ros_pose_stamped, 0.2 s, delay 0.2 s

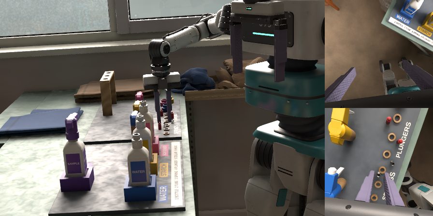R 210 -453 43, 0 0 -100, -88 48 0, 26. L 361 187 333, 0 0 -100, 0 -100 0, 128. Base. Camera 1236 1092 610, -53 -80 -27, -82 57 -6
right_pose: {position: {x: 0.2098, y: -0.4527, z: 0.0432}, orientation: {x: 0.508, y: -0.861, z: -0.001, w: 0.001}}
right_gripper: {position: 0.0261}
left_pose: {position: {x: 0.3611, y: 0.1870, z: 0.3330}, orientation: {x: 1.000, y: 0.001, z: 0.000, w: 0.000}}
left_gripper: {position: 0.1280}
base: {forward: 0.0000, left: 0.0000, turn_left: 0.000}

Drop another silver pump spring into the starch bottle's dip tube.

right_pose: {position: {x: 0.2099, y: -0.4526, z: 0.0348}, orientation: {x: 0.508, y: -0.861, z: 0.000, w: 0.000}}
right_gripper: {position: 0.0081}
left_pose: {position: {x: 0.3611, y: 0.1871, z: 0.3330}, orientation: {x: 1.000, y: 0.001, z: 0.000, w: 0.000}}
base: {forward: -0.0001, left: 0.0000, turn_left: 0.000}
